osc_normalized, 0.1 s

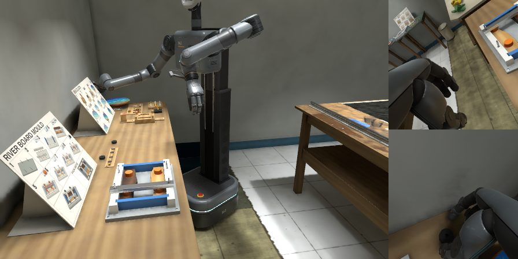R 509 -648 38, 33 8 -94, 8 -100 -6, 27, tips 17 17 123, 26 76 125, 6 44 75, -13 40 67. L 461 419 215, 1 0 -100, -36 -93 0, 39, tips 17 -19 124, 26 -75 125, 6 -74 125, -13 -40 66. Base. Camera 1268 1334 590, -62 -70 -36, -74 67 -2

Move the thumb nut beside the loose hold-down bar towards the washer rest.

[-0.001, 0.006, -0.049, 0.000, 0.000, 0.000, 0.44, 0.000, 0.000, 0.000, 0.000, 0.000, 0.000, 0.000, 0.000, 0.000, 0.000, 0.000, 0.000, 0.000, 0.000, 0.000, 0.000, 0.000, 0.000, 0.18, 0.000, 0.000, 0.000, 0.000, 0.000, 0.000, 0.000, 0.000, 0.000, 0.000, 0.000, 0.000, 0.000, 0.000, 0.000]
